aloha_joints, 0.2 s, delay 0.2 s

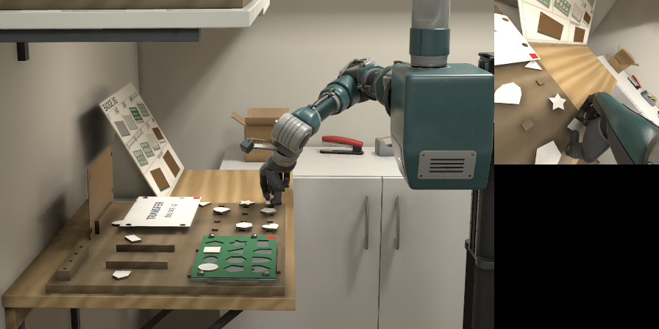R joints 81 82 -104 137 43 -99 129, 357 -348 25, 0 0 -100, 33 -94 0, 15, tips 17 26 105, 17 68 107, 6 44 74, -10 40 66, -21 39 59. Torso joints 715. Base. Camera 332 1579 571, 4 -97 -23, -100 -4 -1
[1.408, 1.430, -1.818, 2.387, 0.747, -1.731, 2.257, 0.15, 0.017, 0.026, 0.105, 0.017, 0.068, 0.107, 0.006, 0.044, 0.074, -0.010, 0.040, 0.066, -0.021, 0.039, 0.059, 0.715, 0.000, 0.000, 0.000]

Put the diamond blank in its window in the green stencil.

[1.401, 1.427, -1.821, 2.383, 0.741, -1.726, 2.260, 0.17, 0.017, 0.024, 0.106, 0.017, 0.068, 0.108, 0.006, 0.044, 0.074, -0.010, 0.040, 0.066, -0.021, 0.039, 0.060, 0.714, 0.000, 0.000, 0.000]
